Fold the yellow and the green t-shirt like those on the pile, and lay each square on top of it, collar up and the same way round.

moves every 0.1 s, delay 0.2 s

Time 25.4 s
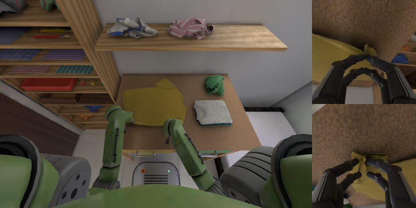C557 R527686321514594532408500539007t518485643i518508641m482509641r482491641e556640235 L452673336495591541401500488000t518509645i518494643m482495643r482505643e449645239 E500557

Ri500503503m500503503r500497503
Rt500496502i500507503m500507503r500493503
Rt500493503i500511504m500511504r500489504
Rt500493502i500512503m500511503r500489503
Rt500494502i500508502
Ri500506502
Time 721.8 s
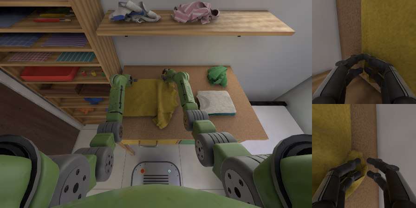C557 R518669431466558574500421562020t518482647i518518646m482518647r482482647e545624308 L444671418502570572500572430000t519504647i518495648m482492645r482507645e447631296 E500557

Rt500496500i500505500m500505500r500493500
Rt500494500i500506500m500506500r500491500
Rr500491500
R500500498r500492500
Rr500493500
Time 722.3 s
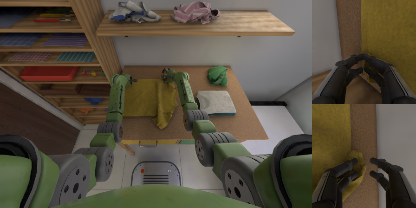C557 R518669431466558574500421562032t518476647i518524647m482524647r482476646e545624308 L444671418502570572500572430000t519504647i518495648m482492645r482507645e447631296 E500557

hold
Rt500498500i500503500m500503500r500491501
Rr500490501
Ri500502500
hold
R499495500r500491502
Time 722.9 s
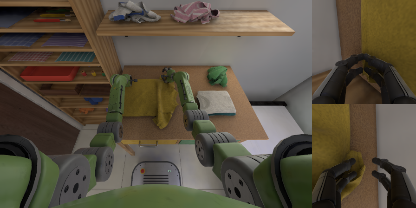C557 R518668431466558574500421562039t518472647i518528647m482528647r482473646e545624308 L444671418502570572500572430000t519504647i518495648m482492645r482507645e447631296 E500557

R496482504
R495473506498500500500t500497500i500502500m500502500r500491501
R496472503496501499500r500499500
R498477495493501499500t500494500i500506500m500505500r500501499
R499480486490501498500t500495500i500506500m500506500
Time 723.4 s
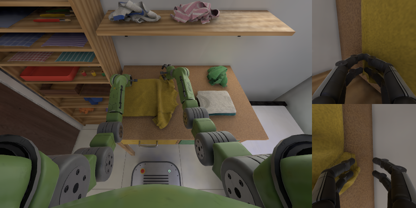C557 R516660433466560572500423564043t518470647i518529647m482529647r482463647e543620310 L444671418502570572500572430000t519504647i518495648m482492645r482507645e447631296 E500557

R500481477488502498500t500495500i500506500m500506500r500500499
R501483471487502498500t500494500i500507500m500507500r500495500
R501486466487502497500t500496500i500505500r500496500
R501487464487502497500t500492500i500508500m500508500r500492500
R502491464486502497500t500496500i500504500m500504500r500496500
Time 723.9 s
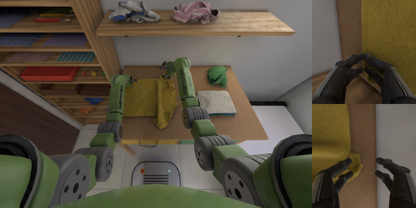C557 R517651421471575560500438578060t518462647i518538647m482538647r482462647e542619308 L444671418502570572500572430000t519504647i518495648m482492645r482507645e447631296 E500557

R502494467486502497500t500492500i500508500m500508500r500492500
R502498469486502496500t500497500i500504500m500504500r500496500
R502501471486502494500t500492500i500508500m500508500r500492500
R502504471487502493500t500496500i500504500m500504500r500496500
R503506472487502492500t500492500i500508500m500508500r500492500
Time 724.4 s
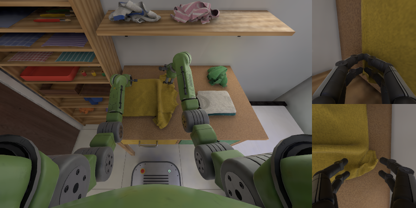C557 R518650404479589541499458591078t518453647i518547647m482547647r482453647e541617305 L444671418502570572500572430000t519504647i518495648m482492645r482507645e447631296 E500557

R503509472487502492500t500497500i500504500m500504500r500496500
R503511472487503492500t500492500i500508500m500508500r500492500
R504514472487503492500t500497500i500503500m500503500r500497500
R505518471487502492500t500493500i500507500m500507500r500493500
R504515477490501494500t500489500i500511500m500511500r500489500
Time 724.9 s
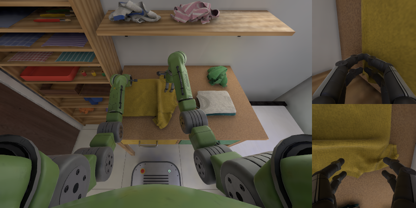C557 R520656388496598519500481598097t518443647i518556647m482556647r482444647e538616303 L444671418502570572500572430000t519504647i518495648m482492645r482507645e447631296 E500557

R502507488494501497500i500511500m500511500r500489500
Rt500493499m500507499
hold
Rt500500499
R500503498499500500500t500501500
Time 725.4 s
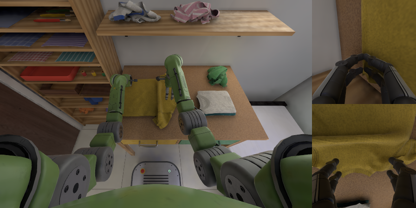C557 R521659383500599512500488599120t518431646i518568647m482567647r482432647e537615302 L444671418502570572500572430000t519504647i518495648m482492645r482507645e447631296 E500557

R499508495497500500500
R499512494496500500500
R499513494496500500500
R499513495495500500500
R499512496495500500500
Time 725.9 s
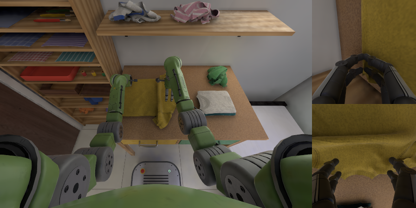C557 R521664381500600507500493600120t518432646i518568647m482568647r482432647e537615302 L444671418502570572500572430000t519504647i518495648m482492645r482507645e447631296 E500557

R500513496496500500500
R500513498498500500500
R501514498499500500500
R501514499
R500511499
